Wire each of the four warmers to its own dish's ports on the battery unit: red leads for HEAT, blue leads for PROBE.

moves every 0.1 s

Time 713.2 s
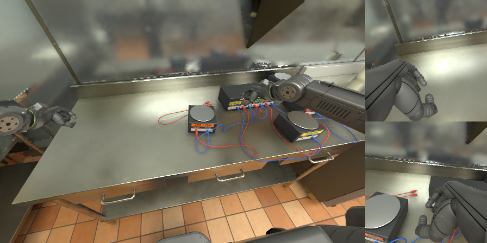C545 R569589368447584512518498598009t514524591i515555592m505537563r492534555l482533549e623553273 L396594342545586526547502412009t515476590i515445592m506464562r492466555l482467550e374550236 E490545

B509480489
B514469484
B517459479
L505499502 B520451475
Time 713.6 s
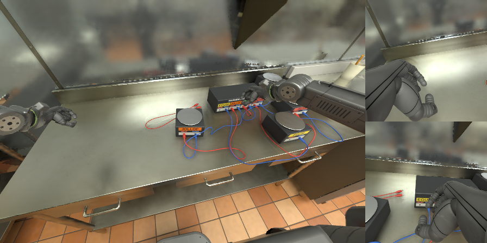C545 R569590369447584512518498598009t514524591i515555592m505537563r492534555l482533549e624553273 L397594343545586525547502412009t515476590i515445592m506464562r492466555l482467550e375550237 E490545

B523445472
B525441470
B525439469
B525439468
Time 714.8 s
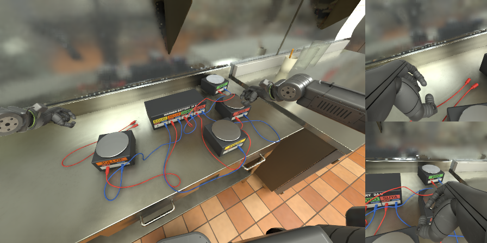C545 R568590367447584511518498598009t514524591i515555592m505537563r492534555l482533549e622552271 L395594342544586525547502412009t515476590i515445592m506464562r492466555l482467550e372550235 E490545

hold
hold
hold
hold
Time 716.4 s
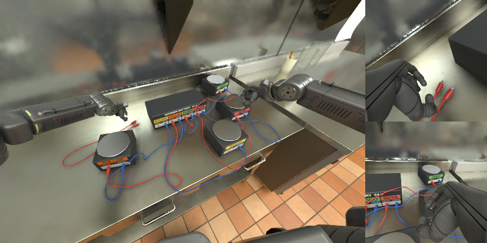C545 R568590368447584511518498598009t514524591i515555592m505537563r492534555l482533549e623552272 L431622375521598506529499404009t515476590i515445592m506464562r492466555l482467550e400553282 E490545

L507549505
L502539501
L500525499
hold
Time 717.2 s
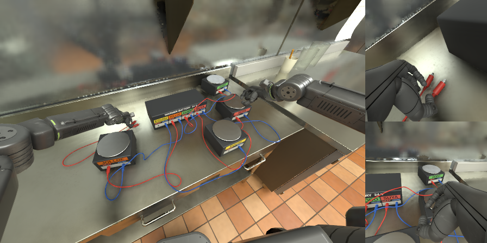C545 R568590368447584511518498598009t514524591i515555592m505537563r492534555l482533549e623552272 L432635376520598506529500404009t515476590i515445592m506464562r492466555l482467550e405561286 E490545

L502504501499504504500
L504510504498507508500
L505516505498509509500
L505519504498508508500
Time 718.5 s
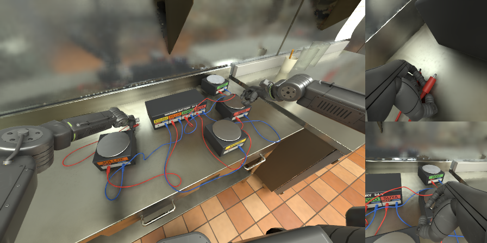C545 R568590368447584511518498598009t514524591i515555592m505537563r492534555l482533549e623552272 L433643378510599502519500402008t515476590i515445591m506464562r492466555l482467550e412566290 E490545

L499500498i500504500
Lt500502501
Lt500500499i500502499l500500499
Lt500497498i501505498m500500498r500500498l500500498
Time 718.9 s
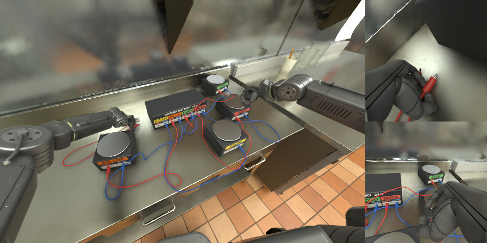C545 R568590368447584511518498598009t514524591i515555592m505537563r492534555l482533549e623552272 L433643378510599502519500402005t515473590i515448591m506464562r492466555l482467550e412566290 E490545

Lt501493497i502507497m500500497l501500498
Li501506497r500500498l501500498
Lt501492497i501507497m500500497r500500498l501500498
Lm500500497r500500498
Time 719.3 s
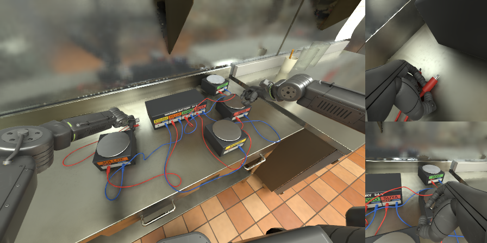C545 R568590368447584511518498598009t514524591i515555592m505537563r492534555l482533549e623552272 L433643378510599502519500402002t515472589i515450590m506464559r492466553l483467548e412566289 E490545

L500498499r500500498l500500498
L500495499m500500497r500500498l500500498
L500490499r500500498
L499484498e498488501
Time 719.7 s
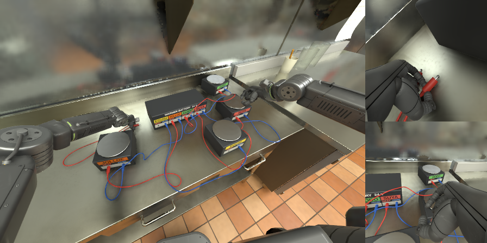C545 R568590368447584511518498598009t514524591i515555592m505537563r492534555l482533549e623552272 L433642378510599502519500402002t514472590i515450591m506463556r492466550l483467546e411566289 E490545

L499478498i501507497m500500498r499500498l500499498
L499471498
L500471498
L500478498m500499499r500499499l500499499
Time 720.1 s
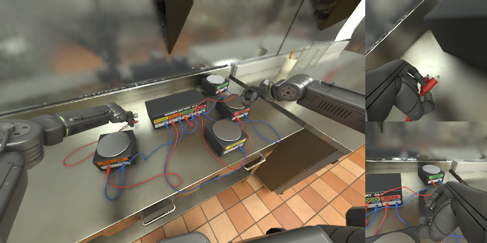C545 R568590368447584511518498598009t514524591i515555592m505537563r492534555l482533549e623552272 L433635378510599502519500402002t514472590i515450591m506463554r491466548l482466544e409560289 E490545

hold
hold
hold
Lr500499499
hold
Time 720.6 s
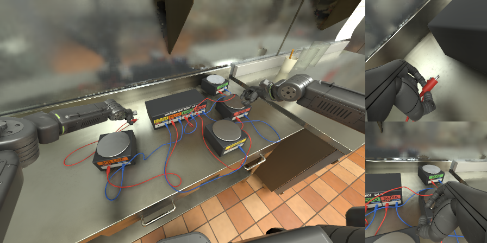C545 R568590368447584511518498598009t514524591i515555592m505537563r492534555l482533549e623552272 L433632378510599502519500402002t514472590i515450591m506462553r492464547l482465543e409559288 E490545

hold
hold
L499499499
L498499499
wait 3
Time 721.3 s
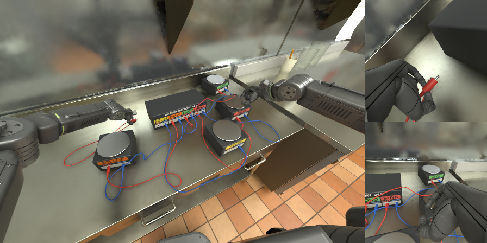C545 R568590368447584511518498598009t514524591i515555592m505537563r492534555l482533549e623552272 L433632378510599502519500402002t514472590i515450591m506462553r492464547l482465543e409559288 E490545

L502491497500494498500
L504484495499486495500
L507476494497477492500
L509473493496470490500
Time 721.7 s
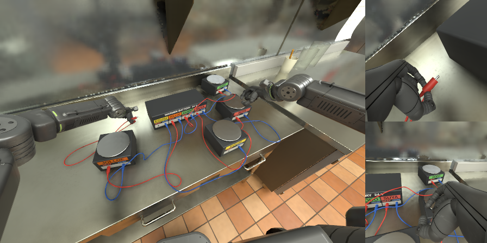C545 R568590368447584511518498598009t514524591i515555592m505537563r492534555l482533549e623552272 L435627377515599502534497406002t514472590i515450591m506462553r492464547l482465543e408557288 E490545

L511473492496469490500e507484505
L512476492497470491500e507483503
L511480492497476493500
L510484493498482494500t502492497
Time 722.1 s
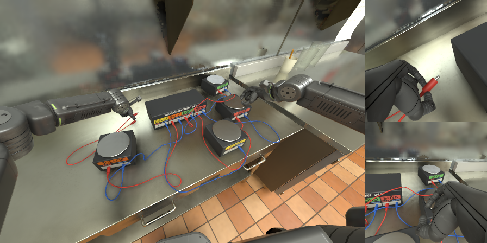C545 R568590368447584511518498598009t514524591i515555592m505537563r492534555l482533549e623553272 L439620375524597505560489421002t514472590i515451591m506462553r492464547l482465543e409552289 E490545

L506489494498489496500
hold
hold
L500499498
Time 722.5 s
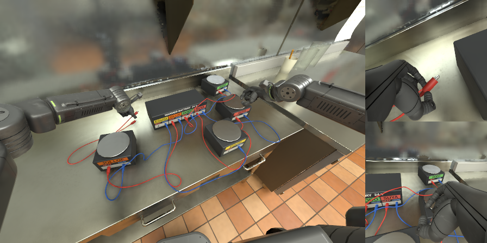C545 R568590368447584511518498598009t514524591i515555592m505537563r492534555l482533549e623553272 L440618374526596505566486426002t514471590i515450591m506462553r492464547l482465543e410550289 E490545

hold
hold
B500498502
B499491506
B498481512
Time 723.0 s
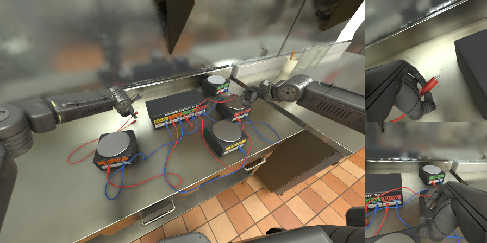C545 R569590368447584511518498598009t514524591i515555592m505537563r492534555l482533549e624553271 L441618374526596505565486426002t515471590i515450591m506462553r492464547l482465543e411550290 E490545

B497470519
B496461525
B496453531
B496448535
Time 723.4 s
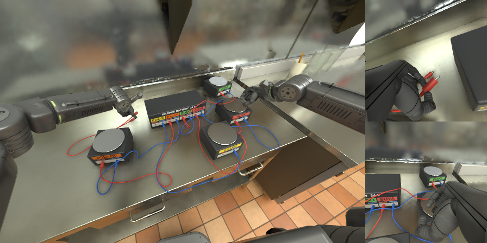C545 R569590368447584512518498598009t514524591i515555592m505537563r492534555l482533549e621553270 L440618374526596505565486426002t515471590i515450591m506462553r492464547l482465543e408550291 E490545

B495443537
B495440539
B496439540
B496440539
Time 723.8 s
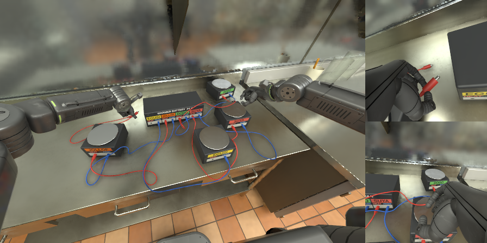C545 R568590368447584511518498598009t514524591i515555592m505537563r492534555l482533549e623553272 L440618374526596505565486426002t514471590i515450591m506462553r492464547l482465543e410550290 E490545

B495443537
B495448535
B496454531
B497462525
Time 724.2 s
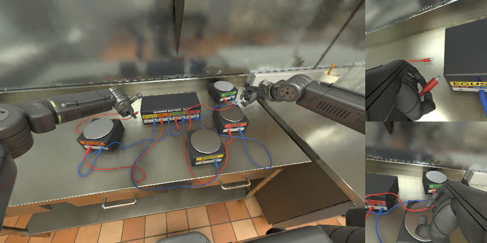C545 R568590368447584511518498598009t514524591i515555592m505537563r492534555l482533549e622553272 L440618374526596505565486426002t514471590i515450591m506462553r492464547l482465543e409550289 E490545

B498471519
B498481513
B499491506
hold
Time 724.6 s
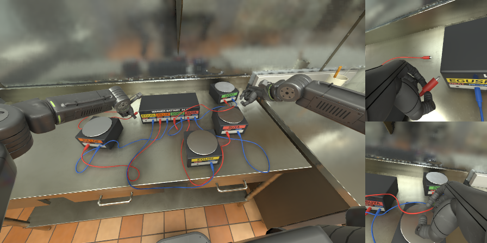C545 R568590367447584511518498598009t514524591i515555592m505537563r492534555l482533549e622552272 L439618374526596505565486426002t514471590i515450591m506462553r492464547l482465543e408550289 E490545

hold
hold
hold
hold
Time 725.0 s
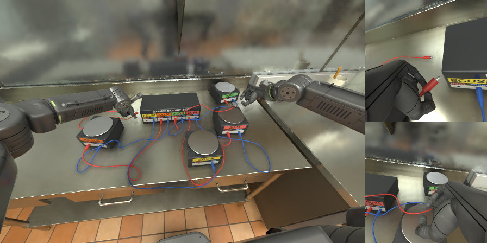C545 R569590368447584511518498598009t514524591i515555592m505537563r492534555l482533549e623553272 L440618374526596505565486426002t514471590i515450591m506462553r492464547l482465543e410550289 E490545

hold
Lt503492496i501507497
hold
hold
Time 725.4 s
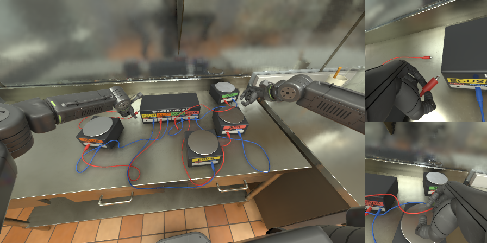C545 R568590368447584511518498598009t514524591i515555592m505537563r492534555l482533549e623553272 L440618374526596505565486426002t515471590i515450591m506462553r492464547l482465543e410550289 E490545

hold
hold
L507502495498492497500
L515505492496484493500
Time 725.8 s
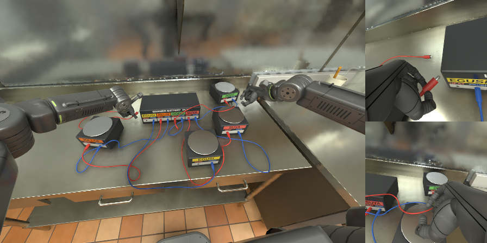C545 R568590368447584511518498598009t514524591i515555592m505537563r492534555l482533549e623553272 L441619374527596505568484428002t515471590i515450591m506462553r492464547l482465543e410550289 E490545

L521510490493473488500
L523514489492466485500
L523519488490461483500
L522524488490461482500e521517511
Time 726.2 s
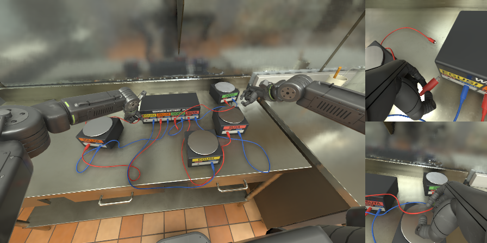C545 R568590368447584511518498598009t514524591i515555592m505537563r492534555l482533549e623553272 L448622371538592508583470453002t515471589i515450591m506462553r492464547l482465543e415554292 E490545

L518530489492467485500
L513535491494476490500t500493497i502508496
L508534493496486494500
L503529496498493497500
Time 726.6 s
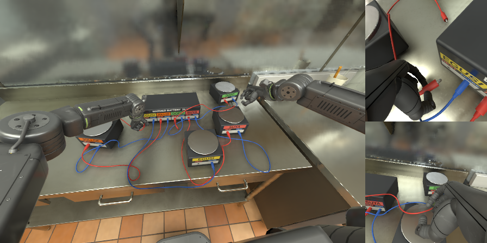C545 R568590368447584511518498598009t514524591i515555592m505537563r492534555l482533549e623552272 L453633369547587514588455484001t515471589i516451591m506462553r492464547l482465543e420559294 E490545

L501519497
L499510498
hold
hold
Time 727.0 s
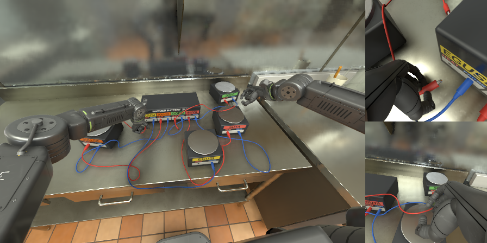C545 R568590367447584511518498598009t514524591i515555592m505537563r492534555l482533549e623552272 L453637369548587514588454486001t514471589i517451591m506462553r492464547l482465543e421563294 E490545

hold
hold
hold
hold
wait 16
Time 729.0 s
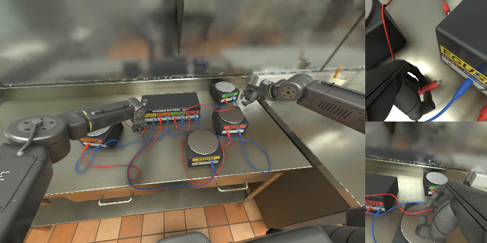C545 R568590368447584511518498598009t514524591i515555592m505537563r492534555l482533549e623552272 L453637369548587514588454485001t514471589i517451591m506462553r492464547l482465543e421563294 E490545

hold
hold
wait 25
L499499502499494500500
L499499506498489500500
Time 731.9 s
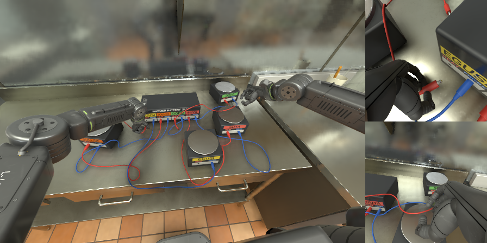C545 R568590368447584511518498598009t514524591i515555592m505537563r492534555l482533549e623552272 L453637369547587515588454488001t514471589i517451591m506462553r492464547l482465543e421563294 E490545

L499499510498484500500
L499499511497482500500
L499499512497482500500
L499499511497482500500
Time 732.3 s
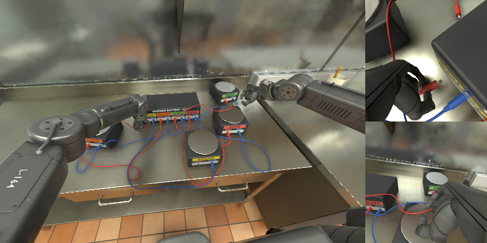C545 R568590368447584511518498598009t514524591i515555592m505537563r492534555l482533549e623552272 L453637373544587520589454504001t514471589i517451591m506462553r492464547l482465543e429565297 E490545

L499499507498487500500
hold
hold
hold
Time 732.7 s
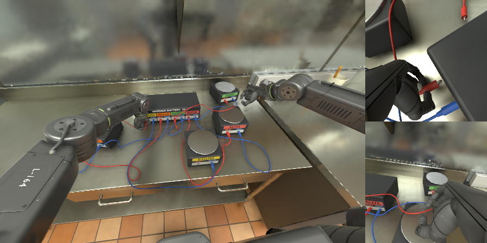C545 R568590367447584511518498598009t514524591i515555592m505537563r492534555l482533549e623552272 L453637375542588523588454515001t514471589i517451591m506462553r492464547l482465543e435567298 E490545

hold
hold
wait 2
L499499501t502491496i501510495
L499499503t502490495i501511494
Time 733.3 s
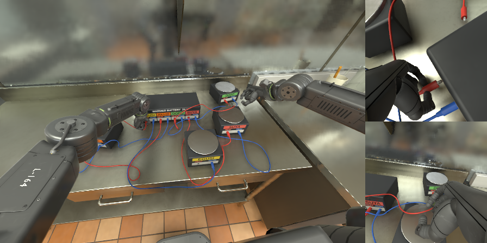C545 R568590367447584511518498598009t514524591i515555592m505537563r492534555l482533549e623552272 L453637376542588523588454515001t514471589i517451591m506462553r492464547l482465543e435567298 E490545

L499499504
L499499504t502489495i500511494
hold
hold
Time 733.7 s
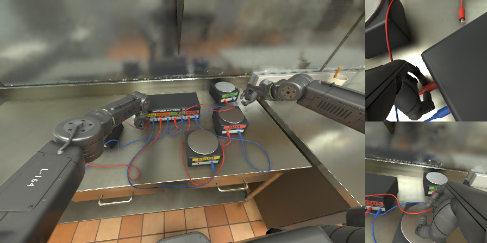C545 R568590368447584511518498598009t514524591i515555592m505537563r492534555l482533549e623552272 L453637377542588523588454515001t513470589i517451591m506462553r492464547l482465543e439568298 E490545

hold
hold
hold
L499499500t504484492i502516490
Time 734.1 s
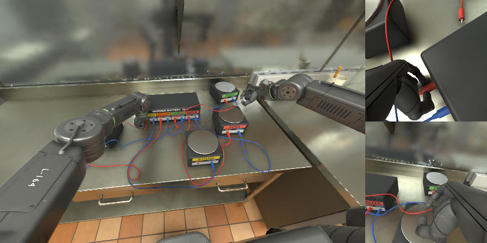C545 R568590368447584511518498598009t514524591i515555592m505537563r492534555l482533549e623552272 L453637377542588523588454515001t513470589i517451591m506462553r492464547l482465543e439568298 E490545

Lt504480488i503519486
L499499501i503520486
L499499502i504520486
L500499504
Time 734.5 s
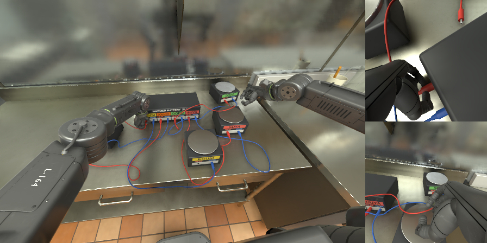C545 R568590368447584511518498598009t514524591i515555592m505537563r492534555l482533549e623553272 L453637378542588523588454515000t512469589i516451591m506462553r492464547l482465543e441569299 E490545

L500499504
L500499503
hold
hold
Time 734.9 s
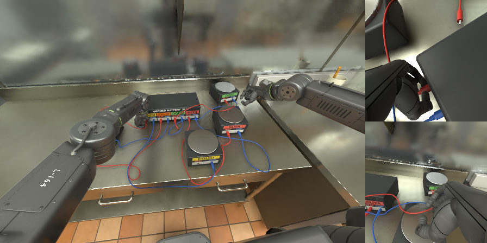C545 R568589368447584512518498598009t514524591i515555592m505537563r492534555l482533549e623553273 L453637379542588523588454515000t511469589i515451591m506462553r492464547l482465543e446570299 E490545

hold
hold
L500499500t505486492i503516490
L499499499t502495498i501506497
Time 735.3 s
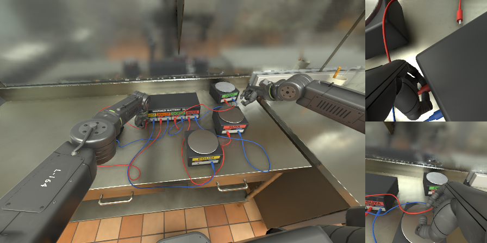C545 R568590368447584512518498598009t514524591i515555592m505537563r492534555l482533549e623553273 L453637379542588523588454515000t511469589i515451591m506462553r492464547l482465543e446570299 E490545

Lt500501500i500501500
L499499498t500501500i500499500
L500499494t500502500
L500499489501500500500i500500499
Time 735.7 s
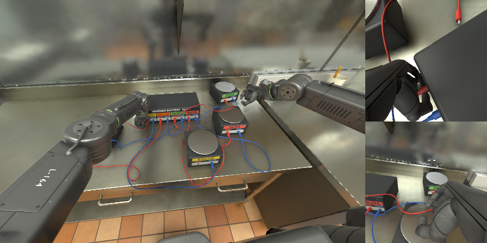C545 R568590368447584511518498598009t514524591i515555592m505537563r492534555l482533549e622552272 L453637378542588523588454515003t510471589i515448592m506462553r492464547l482465543e443569298 E490545

L500498487505500500500
L499498487509500500500t501500500e461486495
L499498489513500501500
L500498491513500501500
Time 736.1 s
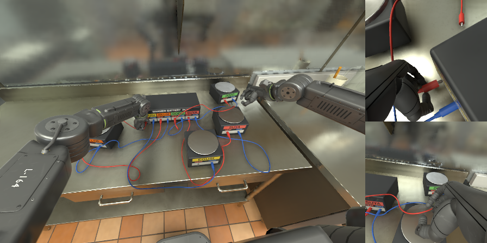C545 R568590367447584511518498598009t514524591i515555592m505537563r492534555l482533549e623553272 L453637376541585532588454510004t511472589i515448591m506462553r492464547l482465543e431565297 E490545

L500499492510500500500t500499500
hold
hold
Lt500499499
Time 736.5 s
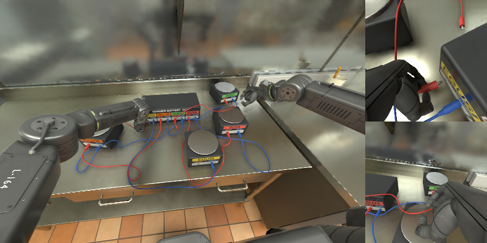C545 R568590368447584511518498598009t514524591i515555592m505537563r492534555l482533549e623553272 L453637375541583538588453507003t511471589i515448591m506462553r492464547l482465543e425563296 E490545

L500499499
hold
hold
hold
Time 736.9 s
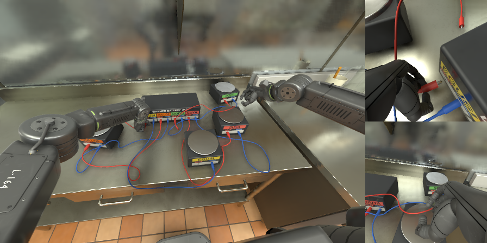C545 R568590368447584511518498598009t514524591i515555592m505537563r492534555l482533549e623553272 L453637375541583538588453507003t511471589i515448591m506462553r492464547l482465543e425563296 E490545

Lt504499501i501502499m500501509r500502508l500502507
Lt504496500i501505498m500501507r500502506l501501505
Lt504493498i501508497m500500502r500500502l500500502
Lt502493497m500500497r500500498l501499498
